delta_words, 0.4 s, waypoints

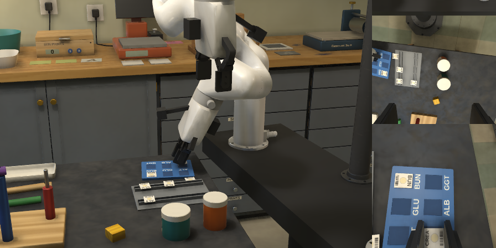R -15 494 1198, -42 91 2, -12 -8 99, 27. L 52 234 942, 0 100 0, 34 0 -94, 89. Camera 536, 0 33 94, 100 0 0

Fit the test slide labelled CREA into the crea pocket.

R left 3 down 4 near 2 tipaway 1 tipright 8 close 6 L right 0
